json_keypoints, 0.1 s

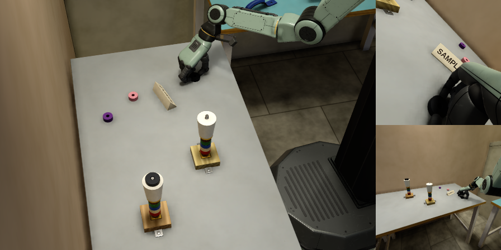R 547 -308 799, 0 0 -100, 94 33 0, 19, tips 23 29 128, 23 82 130, 8 52 82, -14 49 73. Camera 1012 1035 2228, -20 -61 -77, -95 30 1
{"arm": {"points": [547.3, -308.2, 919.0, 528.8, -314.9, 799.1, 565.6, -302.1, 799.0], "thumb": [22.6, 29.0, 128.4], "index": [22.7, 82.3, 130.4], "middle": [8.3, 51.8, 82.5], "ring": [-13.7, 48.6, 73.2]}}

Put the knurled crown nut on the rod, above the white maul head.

{"arm": {"points": [547.3, -308.3, 926.9, 535.7, -312.6, 806.9, 558.7, -304.6, 806.9], "thumb": [22.6, 35.3, 126.4], "index": [23.8, 74.2, 128.1], "middle": [8.3, 51.9, 79.1], "ring": [-13.7, 49.7, 70.6]}}
